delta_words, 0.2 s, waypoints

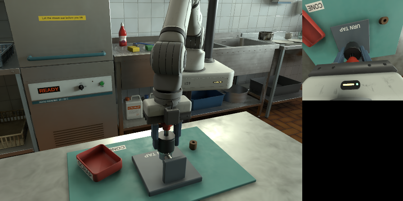R 41 337 492, 1 100 0, 96 -1 26, 46. Base. Camera 439, 0 40 91, 100 -1 0

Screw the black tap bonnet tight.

R right 0 cw 27 close 9
